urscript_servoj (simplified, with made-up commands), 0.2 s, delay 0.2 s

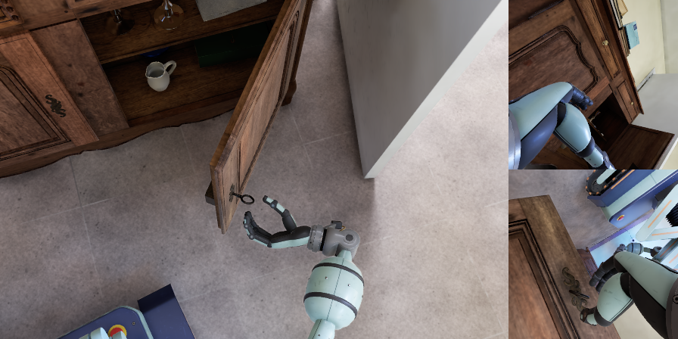R joints -18 34 39 64 123 -94 134, 340 -537 420, 94 27 22, -14 88 -46, 42, tips 15 19 125, 21 77 125, 4 75 125, -12 76 122. L joints 17 30 -48 63 0 62 111, 467 99 415, -12 -98 14, -92 5 -39, 96, tips 15 12 123, 21 -106 124, 4 -106 125, -13 -107 122. Torso joints 21. Camera 93 -348 1629, 27 -18 -95, -46 -89 4
right: servoj([-0.3228, 0.6000, 0.6884, 1.1205, 2.1414, -1.6452, 2.3367])
right: rq_move(145)
right: set_thumb([0.015, 0.019, 0.125])
right: set_index([0.021, 0.077, 0.125])
right: set_middle([0.004, 0.075, 0.125])
right: set_ring([-0.012, 0.076, 0.122])
left: servoj([0.2987, 0.5230, -0.8389, 1.1035, -0.0045, 1.0884, 1.9335])
left: rq_move(0)
left: set_thumb([0.015, 0.012, 0.123])
left: set_index([0.021, -0.106, 0.124])
left: set_middle([0.004, -0.106, 0.125])
left: set_ring([-0.013, -0.107, 0.122])
set_torso([0.021])

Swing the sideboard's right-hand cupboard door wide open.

right: servoj([-0.5356, 0.3255, 0.8182, 1.6379, 2.1693, -1.3166, 2.6013])
right: rq_move(80)
right: set_thumb([0.015, 0.007, 0.125])
right: set_index([0.021, 0.087, 0.125])
right: set_middle([0.004, 0.087, 0.125])
right: set_ring([-0.013, 0.088, 0.122])
